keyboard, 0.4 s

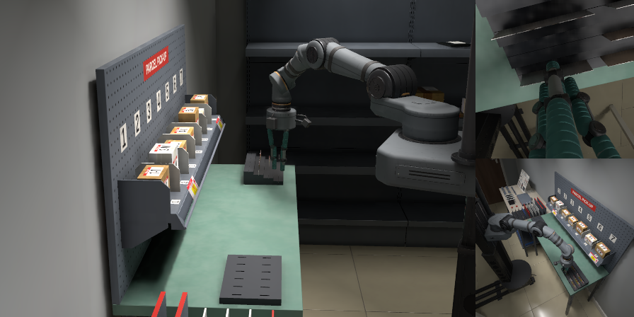R 142 653 2100, -2 100 0, -44 0 90, 22. Camera 706, 0 29 96, 100 1 0

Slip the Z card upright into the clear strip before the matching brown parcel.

> a1 f3 w1
